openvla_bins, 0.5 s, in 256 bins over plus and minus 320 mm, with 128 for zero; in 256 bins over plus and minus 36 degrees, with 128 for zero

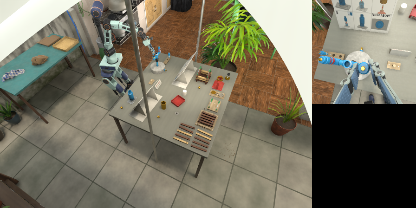R -35 -633 2135, 47 56 68, -7 79 -61, 28. Base. Camera 1638, -7 -61 -79

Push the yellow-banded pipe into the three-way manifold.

128 134 137 127 129 127 33 128 128 128
